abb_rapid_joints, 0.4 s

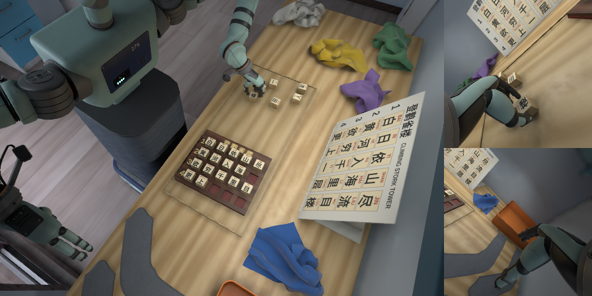R joints 105 125 -71 120 126 -82 48, 419 -424 1084, 0 0 -100, 100 -1 0, 81, tips 13 -10 103, 18 89 104, 3 90 105. L joints 88 88 -104 141 53 -82 136, 422 292 798, 0 0 -100, -95 -32 0, 22, tips 12 -15 104, 12 -64 105, 6 -36 62. Torso joints 165. Base. Camera 710 -331 1580, -28 39 -87, 82 57 -1
T_ROB_R: MoveAbsJ [105.3,125.1,-70.7,120.4,125.8,-82.0,47.6], vmax, fine, tool0;
T_ROB_R: g_MoveTo 80.6;
T_ROB_R: Set_thumb [12.7,-10.5,103.3];
T_ROB_R: Set_index [17.8,89.1,104.2];
T_ROB_R: Set_middle [3.4,89.7,105.2];
T_ROB_L: MoveAbsJ [88.2,88.4,-104.1,141.1,52.9,-82.3,135.6], vmax, fine, tool0;
T_ROB_L: g_MoveTo 22.3;
T_ROB_L: Set_thumb [12.5,-15.0,104.3];
T_ROB_L: Set_index [12.3,-63.9,105.3];
T_ROB_L: Set_middle [5.6,-36.1,61.8];
Set_torso [165.4];
Set_base [0.0,0.0,0.0];

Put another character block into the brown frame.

T_ROB_R: Set_thumb [12.6,-10.3,103.3];
T_ROB_R: Set_index [17.8,89.0,104.3];
T_ROB_R: Set_middle [3.4,89.6,105.3];
T_ROB_L: MoveAbsJ [87.9,88.2,-104.2,141.0,52.5,-82.3,135.8], vmax, fine, tool0;
T_ROB_L: g_MoveTo 16.2;
T_ROB_L: Set_thumb [12.5,-20.0,104.3];
T_ROB_L: Set_index [12.3,-58.9,105.3];
T_ROB_L: Set_middle [5.6,-36.1,61.9];
Set_base [0.2,0.0,0.0];
